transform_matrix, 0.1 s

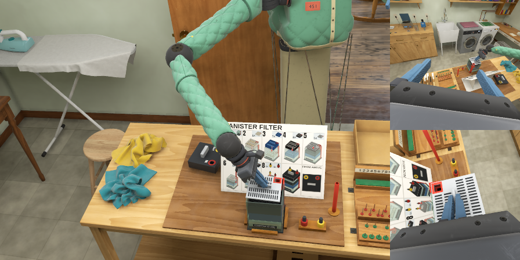R 926 -398 213, 19 53 -83, 96 -26 6, 5. L 665 132 705, 75 -51 -43, -61 -78 -14, 110. Base. Camera 1973 -524 1394, -76 -6 -64, 3 99 -14
right matrix: 0.179 0.964 0.194 0.926 0.808 -0.257 0.530 -0.398 0.561 0.062 -0.825 0.213; gripper: 0.005
left matrix: 0.258 -0.613 0.747 0.665 -0.369 -0.777 -0.510 0.132 0.893 -0.144 -0.427 0.705; gripper: 0.110
base: 0.000 0.000 0.000

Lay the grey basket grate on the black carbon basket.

right matrix: 0.178 0.966 0.189 0.925 0.811 -0.253 0.528 -0.398 0.558 0.060 -0.828 0.210; gripper: 0.000
left matrix: 0.259 -0.613 0.747 0.665 -0.369 -0.777 -0.510 0.133 0.893 -0.143 -0.427 0.705
